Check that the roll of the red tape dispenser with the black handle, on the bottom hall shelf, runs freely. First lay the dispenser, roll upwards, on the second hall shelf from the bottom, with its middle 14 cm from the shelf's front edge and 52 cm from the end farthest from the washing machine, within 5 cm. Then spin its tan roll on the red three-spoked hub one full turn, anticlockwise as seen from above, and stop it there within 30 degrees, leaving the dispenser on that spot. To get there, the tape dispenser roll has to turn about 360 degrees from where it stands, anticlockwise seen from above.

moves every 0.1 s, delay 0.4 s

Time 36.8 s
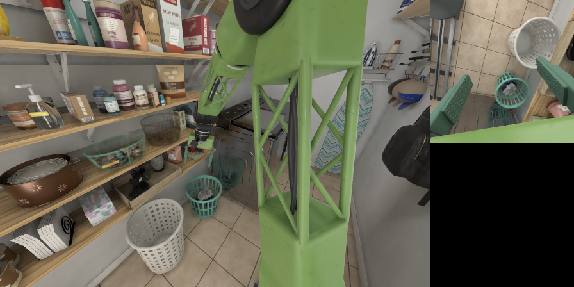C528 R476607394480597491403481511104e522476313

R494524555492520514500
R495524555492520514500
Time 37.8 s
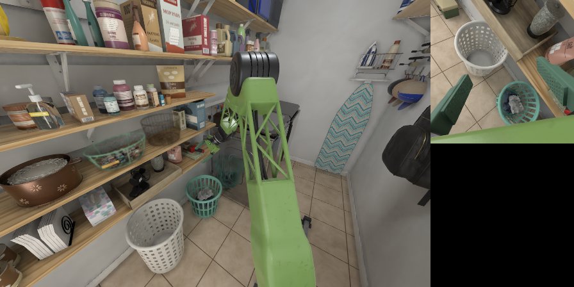C528 R470634455427568502461456581104e526508374

R498523558492521515500
R498523558492521515500
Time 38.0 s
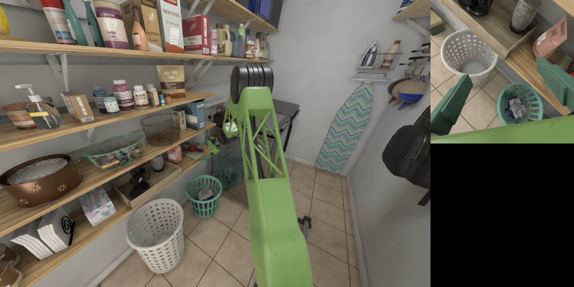C528 R470639468421560509479458588104e528517384

R498524558492521515500
R499524557493521514500
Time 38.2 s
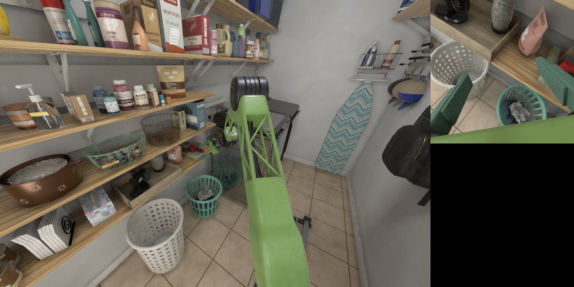C528 R469645481417553518496463593104e529526393

R499524555493520513500
R499520547494518512500
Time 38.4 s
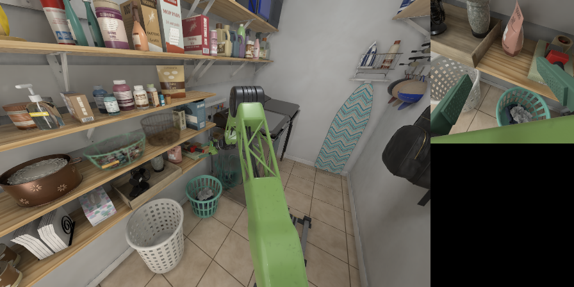C528 R469650494415545528515470594104e529535401

R500516538495515510500
R499510526496510507500
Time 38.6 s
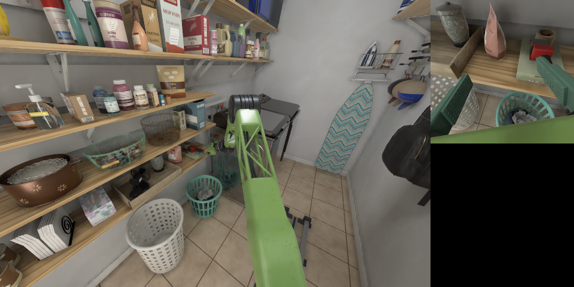C528 R469655507416537538532479592104e529544408

R499506517498507504500
R499503508499504502500
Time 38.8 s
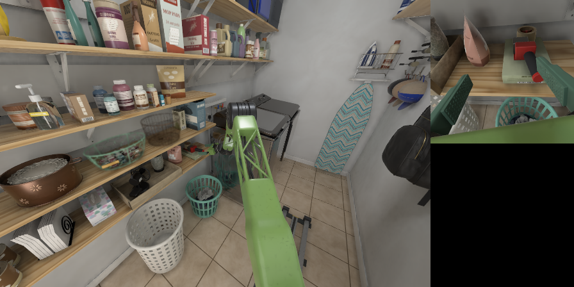C528 R469661519419532549547488587104e527553413

hold
hold
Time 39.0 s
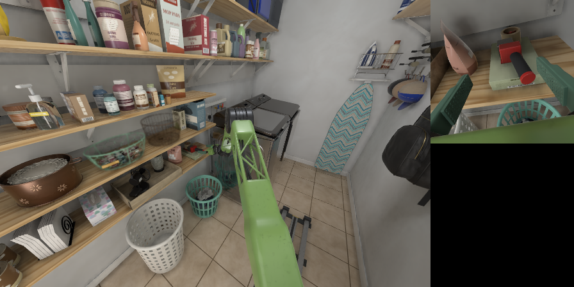C528 R470664528422528556558496582104e526560417

hold
hold
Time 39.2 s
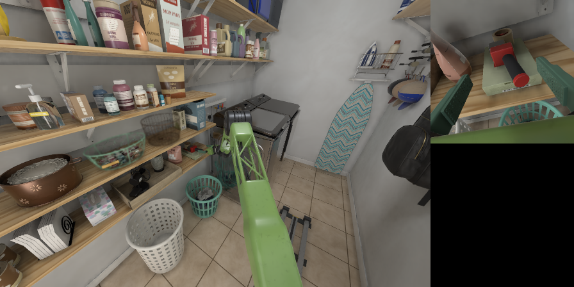C528 R470666532424527560562499579104e525563418

hold
R494502504499500498490
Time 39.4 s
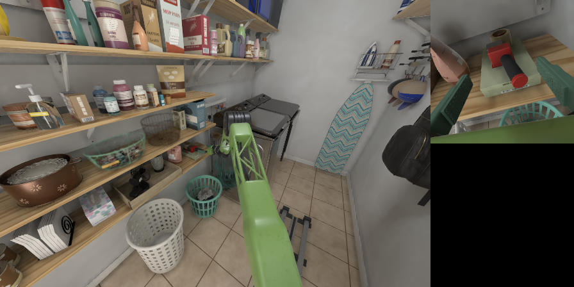C528 R470667533425526560563500578104e525563419

R487505509497499496500
R478509515495498494500
R472511519494498492500
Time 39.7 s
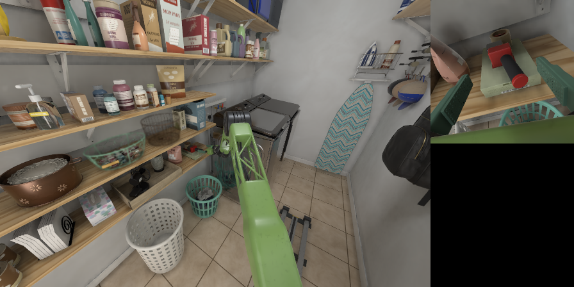C528 R470666533425526560563500578104e525563418

R467513522493497490500
R468513523493497490500
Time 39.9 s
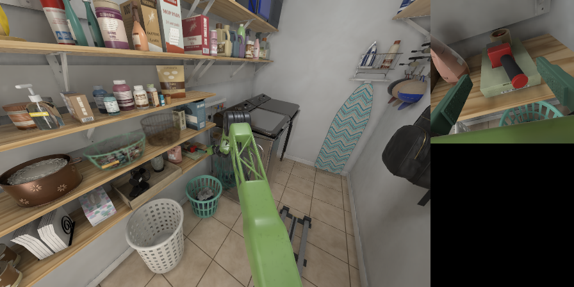C528 R469667534425528560563500578104e524563419

R471512521495499493500
R475511517497500496500
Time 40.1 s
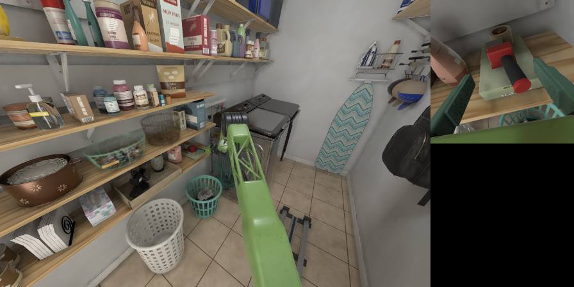C528 R464668537426533558562500579094e521566419

R481507513
R488505509500500499500
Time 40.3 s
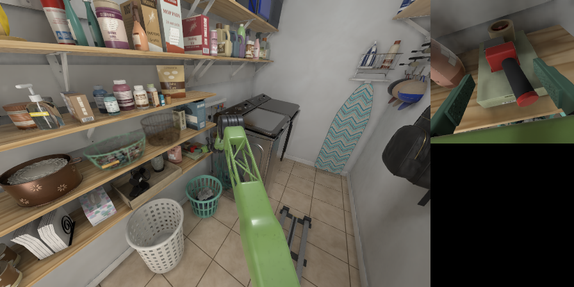C528 R457671542427542554559500580094e516570421

R495502504
R498501501
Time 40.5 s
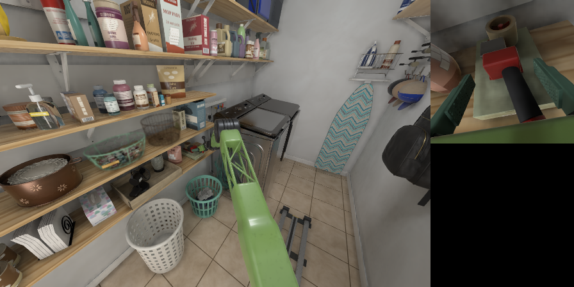C528 R450674546429548551558500581094e512575422

hold
R500500500500500500460
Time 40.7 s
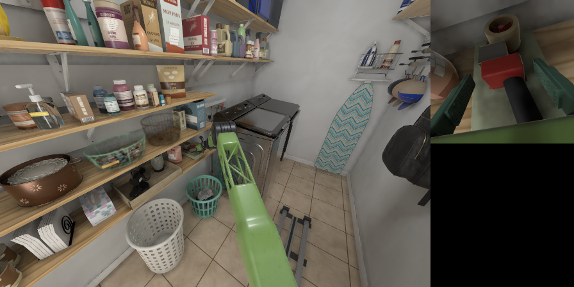C528 R446676549429550550558500581094e509580424

R500500500500500500460
R500500500500500500460
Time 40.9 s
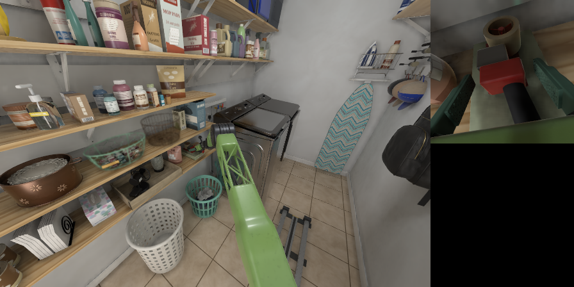C528 R444677551430550550558500581094e508581424

R500500500500500500460
R500500500500500500460
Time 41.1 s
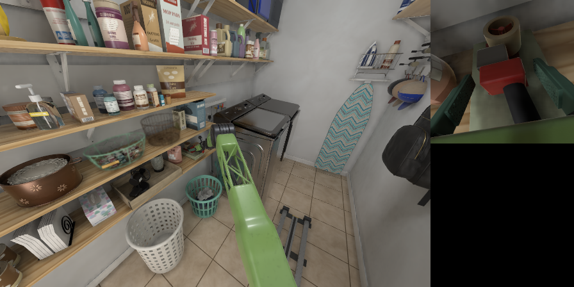C528 R444677551430550551558500581094e508581424

R500500500500500500460
R500499500500500500490
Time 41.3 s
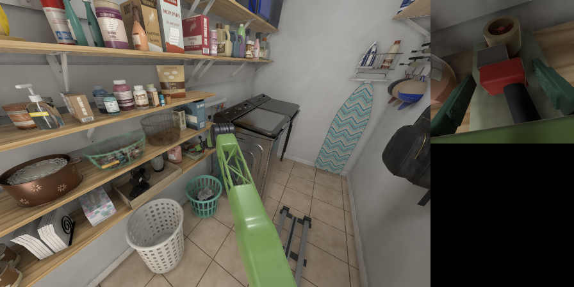C528 R444677551430550551558500581085e508581424

R500495500500500500490
R500491500500500500490
